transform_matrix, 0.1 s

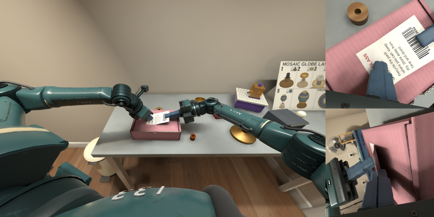R 470 169 91, -37 87 -33, 13 -30 -94, 0. L 433 249 85, 47 -19 -86, -38 -93 0, 0. Base. Head 24 40. Camera 106 34 467, 70 31 -64, 41 -91 0
right matrix: 0.919 0.133 -0.372 0.470 0.395 -0.304 0.867 0.169 0.003 -0.943 -0.332 0.091; gripper: 0.000
left matrix: 0.795 -0.378 0.473 0.433 -0.326 -0.926 -0.191 0.249 0.511 -0.003 -0.860 0.085; gripper: 0.000
base: 0.000 0.000 0.000
head: 0.418 0.700

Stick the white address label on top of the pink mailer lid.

right matrix: 0.916 0.129 -0.380 0.470 0.401 -0.305 0.864 0.169 -0.005 -0.943 -0.331 0.090
left matrix: 0.799 -0.379 0.466 0.433 -0.328 -0.925 -0.190 0.249 0.503 -0.001 -0.864 0.079
